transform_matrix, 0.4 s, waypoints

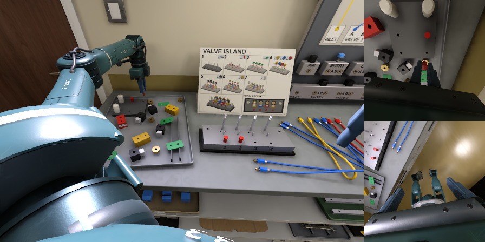R 349 -51 1206, 0 0 -100, 0 -100 0, 110. L 425 678 989, 0 0 -100, 81 59 0, 14. Base. Head 46 40. Camera 89 61 1355, 54 55 -64, 72 -70 0
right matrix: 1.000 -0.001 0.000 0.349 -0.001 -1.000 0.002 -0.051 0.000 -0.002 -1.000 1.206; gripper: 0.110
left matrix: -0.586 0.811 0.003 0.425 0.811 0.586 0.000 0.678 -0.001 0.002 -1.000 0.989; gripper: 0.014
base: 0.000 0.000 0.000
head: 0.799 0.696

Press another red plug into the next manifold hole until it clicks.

left matrix: -0.258 0.966 -0.001 0.454 0.966 0.258 0.004 0.543 0.004 0.000 -1.000 1.025; gripper: 0.000
head: 0.797 0.696
